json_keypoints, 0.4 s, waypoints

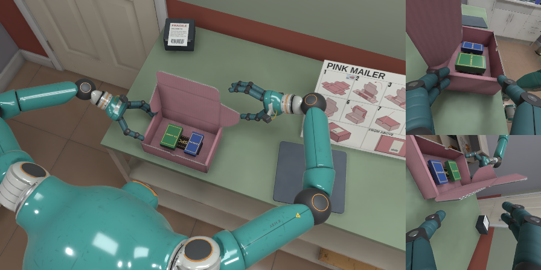R 573 -138 203, -8 91 -41, 19 42 89, 103, tips 0 -61 146, 12 60 147, -12 60 147. L 430 147 84, 5 -86 -50, -99 -11 9, 87, tips 0 53 146, 12 -50 146, -12 -51 146. Base. Camera -34 -305 1232, 39 20 -90, 41 -91 -2
{"right": {"points": [582.3, -247.2, 252.8, 560.7, -164.2, 148.7, 584.7, -112.4, 258.0], "thumb": [0.0, -60.7, 145.8], "index": [11.5, 59.8, 146.9], "middle": [-11.5, 59.6, 146.6]}, "left": {"points": [423.6, 250.3, 144.7, 376.7, 140.9, 89.3, 482.4, 152.6, 79.6], "thumb": [0.0, 53.1, 145.8], "index": [11.5, -50.4, 146.5], "middle": [-11.5, -51.3, 146.3]}, "base": [0.0, 0.0, 0.000]}

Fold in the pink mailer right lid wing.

{"right": {"points": [581.8, -224.5, 252.3, 560.8, -141.7, 147.8, 584.9, -89.7, 257.2], "thumb": [0.0, -60.8, 145.8], "index": [11.5, 59.6, 146.7], "middle": [-11.5, 60.0, 146.6]}, "left": {"points": [422.8, 249.3, 128.2, 371.1, 141.0, 71.2, 483.6, 153.4, 59.3], "thumb": [0.0, 52.5, 146.1], "index": [11.5, -59.7, 146.1], "middle": [-11.5, -56.2, 146.8]}, "base": [-0.2, 0.0, 0.000]}
